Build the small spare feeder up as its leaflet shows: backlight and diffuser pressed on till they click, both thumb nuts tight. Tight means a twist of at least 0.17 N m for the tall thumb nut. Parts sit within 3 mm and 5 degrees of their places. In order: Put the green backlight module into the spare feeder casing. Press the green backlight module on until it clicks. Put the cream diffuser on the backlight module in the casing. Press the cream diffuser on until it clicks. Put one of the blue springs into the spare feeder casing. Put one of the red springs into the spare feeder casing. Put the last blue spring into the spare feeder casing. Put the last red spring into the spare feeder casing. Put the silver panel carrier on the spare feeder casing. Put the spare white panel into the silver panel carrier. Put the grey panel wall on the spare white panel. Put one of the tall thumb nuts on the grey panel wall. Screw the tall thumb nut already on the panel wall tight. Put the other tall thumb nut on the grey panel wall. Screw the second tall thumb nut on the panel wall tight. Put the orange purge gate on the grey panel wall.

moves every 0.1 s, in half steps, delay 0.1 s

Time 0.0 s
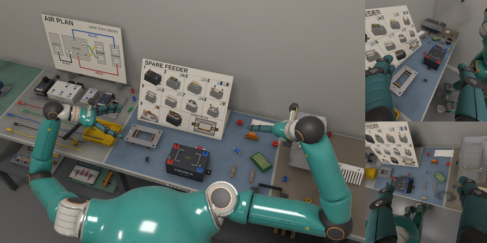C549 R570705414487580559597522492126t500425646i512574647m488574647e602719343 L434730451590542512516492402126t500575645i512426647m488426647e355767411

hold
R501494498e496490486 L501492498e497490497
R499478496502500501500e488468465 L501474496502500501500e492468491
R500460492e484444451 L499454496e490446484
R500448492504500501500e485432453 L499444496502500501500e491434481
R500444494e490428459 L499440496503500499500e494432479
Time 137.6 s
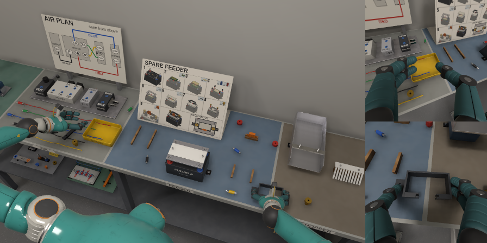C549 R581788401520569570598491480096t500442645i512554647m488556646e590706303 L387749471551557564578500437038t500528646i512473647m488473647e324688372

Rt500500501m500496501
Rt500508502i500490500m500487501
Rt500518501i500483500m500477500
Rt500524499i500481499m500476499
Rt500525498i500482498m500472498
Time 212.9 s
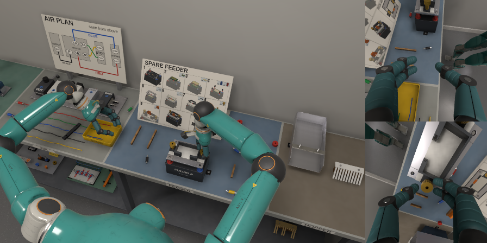C549 R515757432500600500482500598028t500477646i512522647m488522647e556691370 L424748458561578485475500403037t500527645i512473647m488474647e344711408

hold
Rt500506500i500495500m500494500
hold
Rt500506500i500495500m500494500
Rt500506500i500495500m500494500
Rt500501499i500495500m500499499
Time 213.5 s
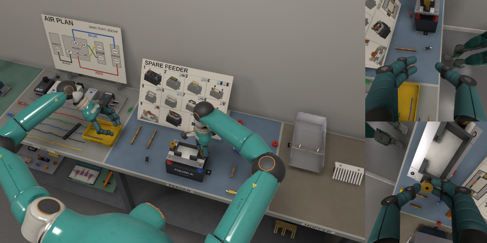C549 R515757432500600500482500598018t500482646i512517647m488517648e556691370 L424748458561578485475500403037t500527645i512473647m488474647e344711408

Rt500503499i500499500m500497499
Rt500509496i500495498m500493497
Rt500515494i500491496m500488496
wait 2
R500498500500510500500t500513495
R500500500500528500500
R500500500500556500500e496488501
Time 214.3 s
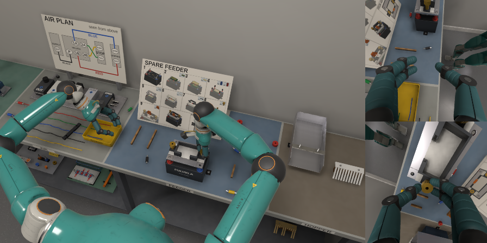C549 R515757432500600500492500600015t500483645i512515646m488516647e556691370 L424748459561578485475500403037t500527645i512473647m488474647e344711408

R497500501500584500500
R497500501500602500500
R497500501500608500500
R497500501500608500500t500515494i500491497m500488496e492482500
R497500501500610500500t500516493i500490496m500487495
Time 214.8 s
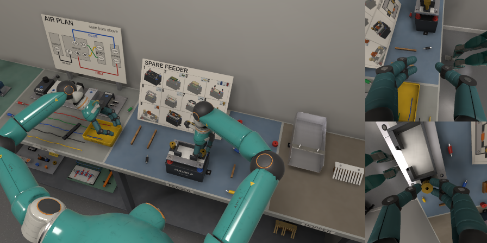C549 R515757432500600500573500568015t500483645i512515646m488516647e554687371 L424748459561578485475500403037t500527645i512473647m488474647e344711408

R499500502500610500500t500518492i500489495m500485494
R499500502501608498500
R499500502503608499500t500517493i500489496
R501500503502608501500e490480497
R502500501500608500500
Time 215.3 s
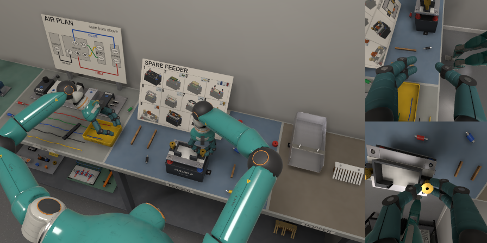C549 R515757433500600500597500474014t500484645i512515646m488516647e552683370 L424748458561578485475500403037t500527645i512473647m488474647e344711408

R502500501500608500500
R501500503500608500500t500515494i500490497m500486495
R501500503501608498500t500517493i500489496m500485495
R502500501501610498500e485478500
R502500501503610499500m500485494
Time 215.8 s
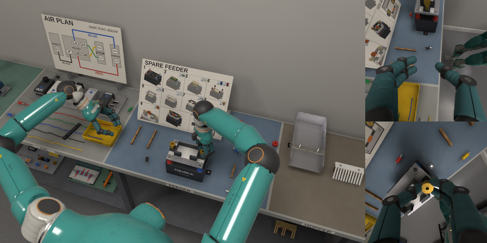C549 R515757433500600500540499408014t500484645i512515646m488516647e549680370 L424748458561578484475500403037t500527645i512473647m488474647e344711408

R502500501502610501500
R502500501500608500500
R502500501500608500500t500512496i500492497m500489496e482478498
R502500501501608498500
R503500499501608498500t500513495i500491497m500487496
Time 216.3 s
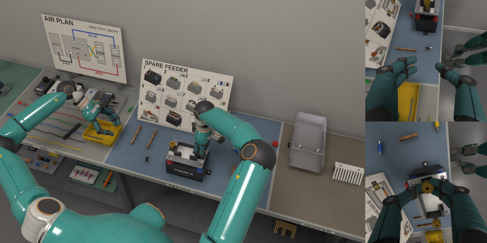C549 R515757433500600500435500424015t500484646i512515646m488517647e545673370 L424748458561578485475500403037t500527645i512473647m488474647e344711408

R503502499502608501500t500515494i500489496m500486495
R503502499502610501500t500517492i500488495m500484494
R503500499501610498500
R502500501501608498500t500516493
R502500501500608500500e468476501
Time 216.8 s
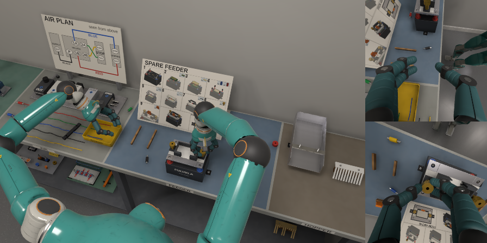C549 R515757432500600500400500505014t500484645i512515646m488517647e541669369 L424748458561578484475500403037t500527645i512473647m488474647e344711408

R502500501500594500500
R502500501501570498500
R502500501501544498500
R504500501500518500500
hold
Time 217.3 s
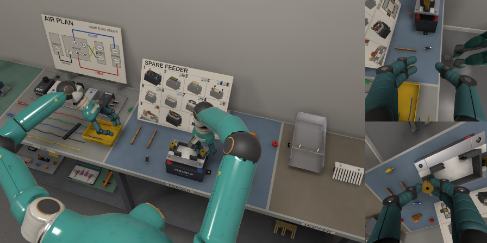C549 R515757432500600500424500565014t500484645i512515646m488517647e535664369 L424748458561578485475500403037t500527645i512473647m488474647e344711408

hold
R503500503500496500500t500511496i500492497m500489496
R503500503500488500500t500503499i500498499m500497499
R503500503501472498500t500499500i500501500m500501500
R503500503500452500500t500498500i500502500m500503500
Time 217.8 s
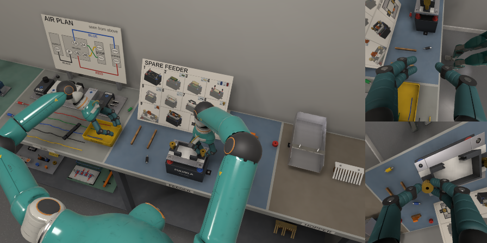C549 R515757432500600500421500561016t500483646i512516646m488517647e535665369 L424748458561578485475500403037t500527645i512473647m488474647e344711408

R501500503500426500500t500497500i500503500m500504500
R502502501498404499500t500495500i500504500m500505500
R500500500498392499500i500504500m500503500
R499500502498392499500
R499500502500392500500i500501500
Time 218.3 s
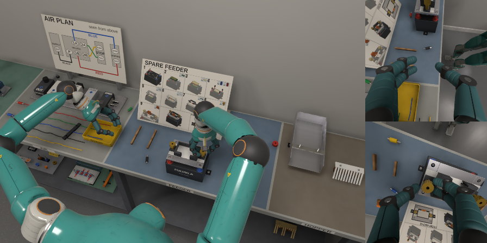C549 R516757433500600500401500486027t500478646i512522647m488522647e540669369 L424748459561578485475500403037t500527645i512473647m488474647e344711408

R499500502499394502500
R497500501497392501500
R497500501500392500500
R497500501500392500500e512514502
R497500501500392500500
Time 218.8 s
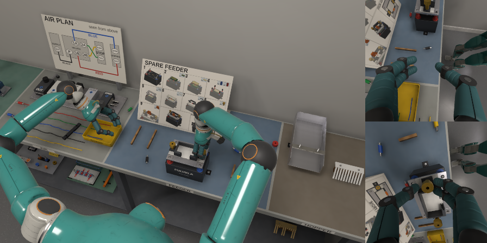C549 R515757433500600500458500409028t500477646i512523647m488522647e546675370 L424748459561578485475500403037t500527645i512473647m488474647e344711408

R497500501500392500500
R498500499500394500500
R498500499497394501500
R497502497497392501500e508516502
R498500499500392500500
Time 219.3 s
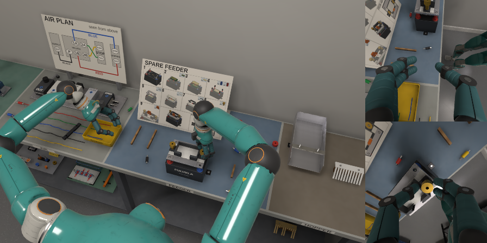C549 R515757433500600500562500421028t500477646i512523647m488522647e550681370 L424748458561578485475500403037t500527645i512473647m488474647e344711408

R498500499500392500500
R499500497500394500500
R499500497500392500500
R499500497500392500500e506512500
R501502498498392499500
